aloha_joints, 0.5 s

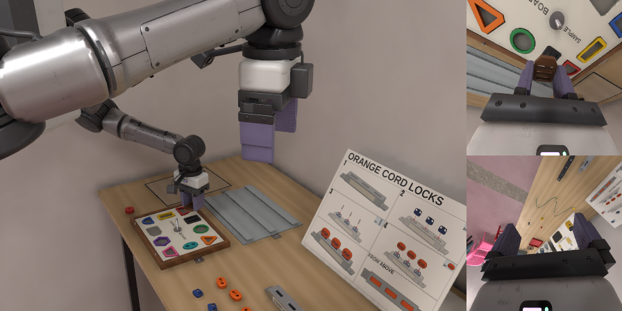R joints 99 23 -82 77 -84 103 -125, 599 -109 558, 0 0 -100, 0 100 0, 94. L joints -38 34 13 115 35 -80 78, 191 444 82, 0 0 -100, -96 28 0, 36. Torso joints 521. Base. Camera 757 -636 778, -34 85 -41, 93 36 -2
[-0.661, 0.588, 0.224, 2.007, 0.612, -1.395, 1.356, 0.38, 1.723, 0.400, -1.437, 1.343, -1.475, 1.789, -2.178, 1.00, 0.521, 0.000, 0.000, 0.000]

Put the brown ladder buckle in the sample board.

[-0.743, 0.187, 0.357, 2.157, 0.381, -1.481, 1.904, 0.33, 1.723, 0.400, -1.437, 1.343, -1.475, 1.789, -2.179, 1.00, 0.521, 0.000, 0.000, 0.000]
